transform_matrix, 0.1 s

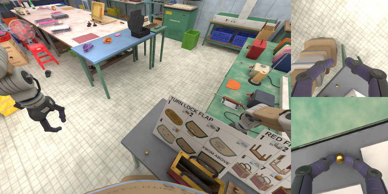R 379 -526 16, 1 0 -100, -86 -51 -1, 14, tips 0 -15 147, 0 16 147. L 328 365 300, -1 0 -100, 100 0 -1, 20, tips 0 18 146, 0 -18 147. Base. Head 0 48. Camera 94 1 732, 67 0 -74, 0 -100 0
right matrix: 0.508 -0.861 0.012 0.379 -0.861 -0.508 0.002 -0.526 0.004 -0.011 -1.000 0.016; gripper: 0.014; thumb: 0.000 -0.015 0.147; index: 0.000 0.016 0.147
left matrix: 0.001 1.000 -0.006 0.328 1.000 -0.001 -0.002 0.365 -0.002 -0.006 -1.000 0.300; gripper: 0.020; thumb: 0.000 0.018 0.146; index: 0.000 -0.018 0.147
base: 0.000 0.000 0.000
head: -0.001 0.837

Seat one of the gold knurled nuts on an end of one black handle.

right matrix: 0.508 -0.861 0.007 0.377 -0.861 -0.508 0.000 -0.527 0.004 -0.006 -1.000 0.014; gripper: 0.000; thumb: 0.000 -0.006 0.143; index: 0.000 0.005 0.142
left matrix: 0.001 1.000 -0.007 0.328 1.000 -0.001 -0.001 0.365 -0.001 -0.007 -1.000 0.300; thumb: 0.000 0.019 0.146; index: 0.000 -0.019 0.147
